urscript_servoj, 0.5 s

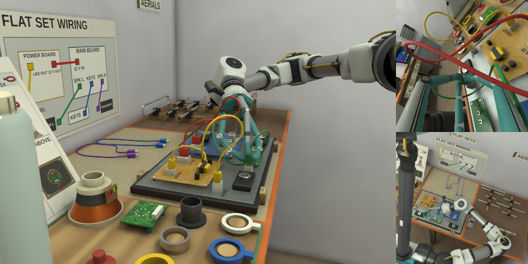R joints 96 55 -90 117 -43 53 -80, 428 54 811, -35 81 -47, 26 -40 -88, 10, tips 0 -8 200, 3 9 200, -16 0 206. Torso joints 116. Base. Camera 315 671 1042, 32 -90 -29, -94 -34 1
servoj([1.6821, 0.9555, -1.5699, 2.0381, -0.7565, 0.9182, -1.3956])
rq_move(241)
set_thumb([0.000, -0.008, 0.200])
set_index([0.003, 0.009, 0.200])
set_middle([-0.016, 0.000, 0.206])
set_torso([0.116])
set_base([0.000, 0.000, 0.0000])

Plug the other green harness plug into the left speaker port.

servoj([1.6722, 0.9615, -1.5718, 2.0319, -0.7605, 0.9232, -1.4086])
rq_move(255)
set_thumb([0.000, -0.006, 0.200])
set_index([-0.006, 0.011, 0.197])
set_middle([-0.001, -0.001, 0.202])
set_base([0.000, 0.000, -0.0002])
